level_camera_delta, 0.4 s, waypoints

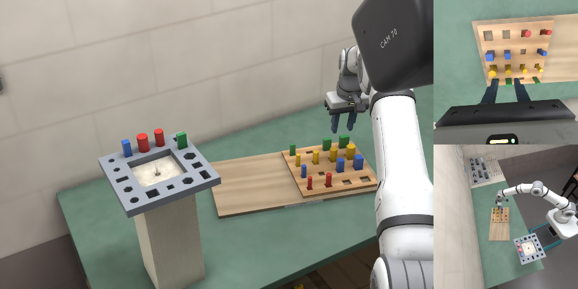R 302 804 1230, -4 98 18, -98 -1 -19, 36. Camera 1738, -4 56 83, 100 7 0

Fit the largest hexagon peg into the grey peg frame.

R540560530500503499500
